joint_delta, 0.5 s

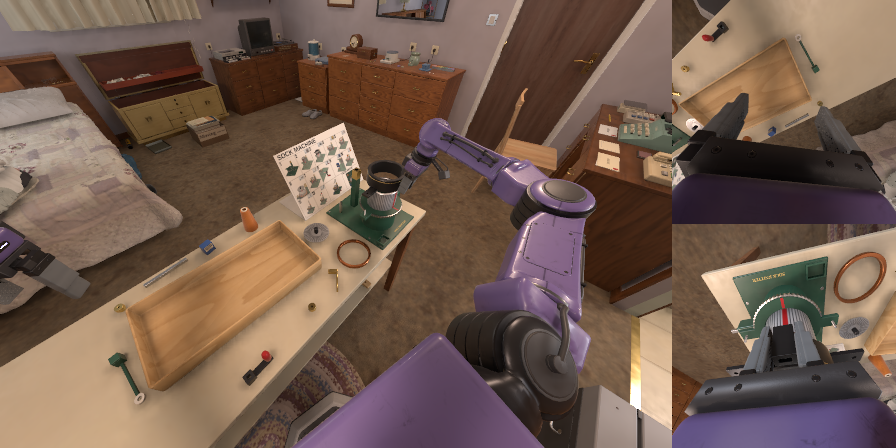R joints 113 76 63 68 -51 -91 1, 532 -592 991, 20 6 -98, -27 96 0, 31. L joints 159 25 19 93 -5 -89 19, 510 267 1150, 0 0 -100, 45 89 0, 94. Torso joints 768. Base. Head -32 47. Camera 119 -43 1484, 58 -36 -73, -53 -85 0

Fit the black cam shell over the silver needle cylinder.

R478502488503492549476490 L502502499503499501500500 B500500500
